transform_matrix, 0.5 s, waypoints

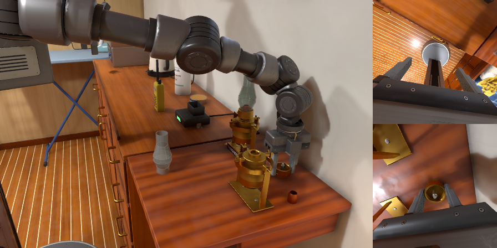R 628 -539 21, 0 0 -100, 92 -39 0, 47. L 305 86 294, 0 0 -100, 0 -100 0, 110. Camera 9 -960 490, 51 75 -43, 83 -56 1
right matrix: 0.386 0.922 0.003 0.628 0.922 -0.386 -0.004 -0.539 -0.003 0.004 -1.000 0.021; gripper: 0.047
left matrix: 1.000 0.001 0.000 0.305 0.001 -1.000 -0.001 0.086 0.000 0.001 -1.000 0.294; gripper: 0.110

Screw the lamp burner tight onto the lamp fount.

right matrix: 0.250 0.968 0.000 0.609 0.968 -0.250 -0.002 -0.542 -0.002 0.001 -1.000 0.130; gripper: 0.044
left matrix: 1.000 0.002 0.000 0.305 0.002 -1.000 -0.001 0.086 0.000 0.001 -1.000 0.294
